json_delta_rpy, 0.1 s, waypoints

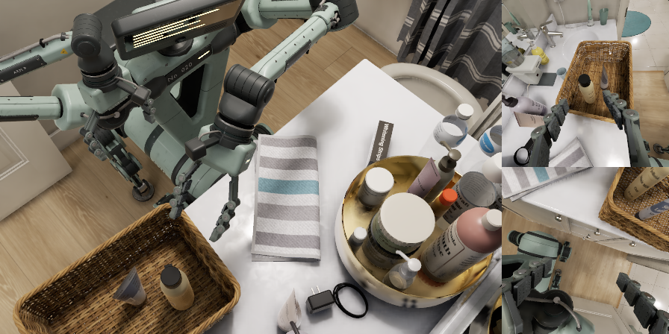R 230 -246 171, 21 -9 -97, 9 -99 11, 116. L 487 -272 245, 19 -68 -71, -96 -27 0, 69. Camera 760 -420 1016, -33 32 -89, 69 72 1

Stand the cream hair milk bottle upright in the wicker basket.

{"done": true}
